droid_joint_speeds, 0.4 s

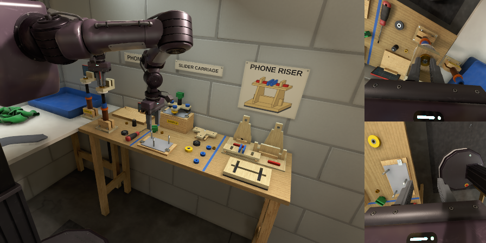R joints 108 63 -128 115 -66 -3 -128, 401 -300 211, 0 0 -100, -100 5 0, 50. L joints 107 25 -117 85 -72 17 -9, 542 138 289, 0 0 -100, -38 93 0, 18. Torso joints 874. Base. Camera -313 -772 649, 81 38 -44, 44 -90 5

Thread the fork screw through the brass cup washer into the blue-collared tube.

[0.00, 0.00, 0.00, 0.00, 0.00, 0.00, 0.00, 0.55, -0.03, 0.02, 0.04, 0.00, -0.02, -0.02, 2.14, 0.84, -0.001, 0.000, 0.000, 0.000]
